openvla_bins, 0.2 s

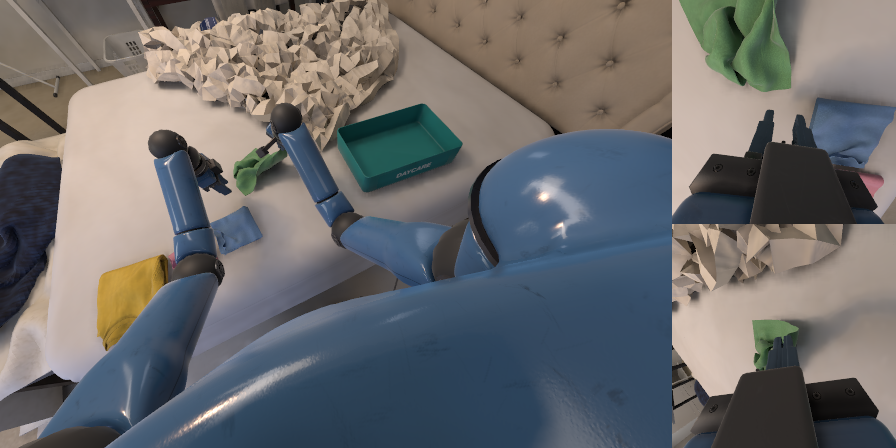R -182 -270 767, -27 -6 96, 79 56 25, 2. L -375 -125 751, 13 28 95, 47 83 -30, 29. Base. Camera 691, 0 -47 -88

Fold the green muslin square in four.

128 128 128 128 128 128 0 136 124 136 124 132 153 80 128 128 128
